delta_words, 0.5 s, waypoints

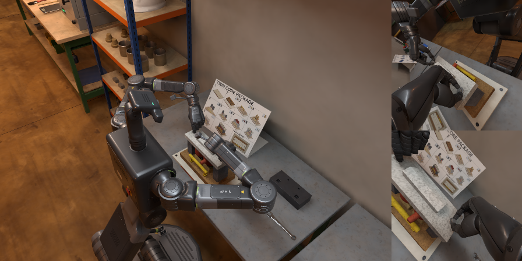R 127 1126 992, 0 100 0, 59 0 81, 2, tips 14 35 124, 16 59 124, 7 45 63, -10 41 57, -21 41 52. L -14 1125 1185, 1 100 1, -23 0 97, 1, tips 15 -36 123, 16 -59 124, 7 -45 63, -10 -42 56, -22 -41 51. Base. Camera 2185, 0 69 72, 100 0 0

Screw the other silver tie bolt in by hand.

R left 1 down 1 away 1 cw 34 close 2t503513496i501490497m500500500r499501499l500500500 L down 1 cw 33 close 1t501491497i502511496m500500500r500500500l500500500
